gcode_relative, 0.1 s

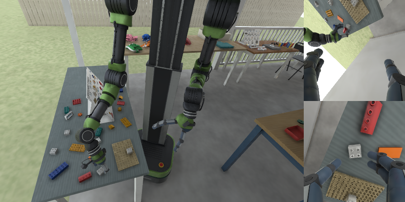R 525 -204 55, 0 0 -100, -43 -90 0, 55, tips 0 -37 145, 12 36 147, -12 35 147. L 415 108 307, 45 -60 -66, 28 79 -54, 126, tips 0 75 145, 12 -74 147, -12 -74 147. Base. Camera 844 95 879, -75 -13 -65, -23 97 8

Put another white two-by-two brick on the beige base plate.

T1 G91 G1 X0.0 Y0.0 Z0.0 A0.0 B0.0 C0.0 S55.4
